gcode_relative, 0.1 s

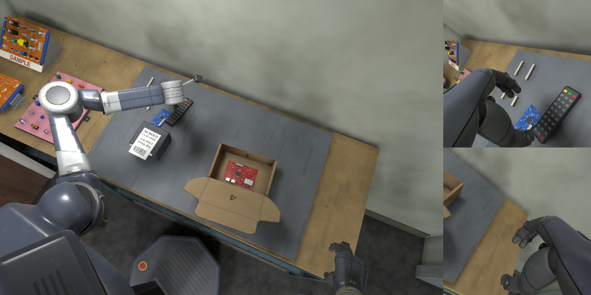R 482 -288 1133, 12 6 -99, 90 42 13, 52, tips 15 13 125, 24 80 125, 7 80 125, -10 41 66, -22 39 60. L 499 475 1014, 0 1 -100, -14 -99 -1, 63, tips 15 -9 125, 23 -87 125, 6 -87 125, -10 -40 66, -21 -39 59. Base. Camera 260 -92 1949, 25 28 -93, 75 -66 0

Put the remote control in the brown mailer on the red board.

T1 G91 G1 X0.0 Y0.0 Z0.0 A0.0 B0.0 C0.0 S52.0
T2 G91 G1 X4.6 Y0.8 Z0.0 A0.0 B-0.1 C4.1 S65.7
